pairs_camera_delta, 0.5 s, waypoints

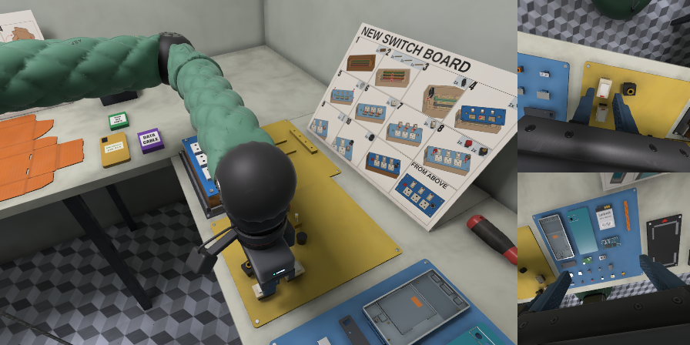R 266 154 191, 5 74 67, 42 59 -69, 110. L 8 163 461, 5 74 67, -40 -60 69, 30. Base. Camera 489, -6 -74 -67

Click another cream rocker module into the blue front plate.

R: position x=+0 y=+0 z=+0 | L: position x=+0 y=+22 z=+22 rotation rx=-0.2 ry=+0.1 rz=-0.1 | base forward=+0 left=+0 turn_left=+0.0
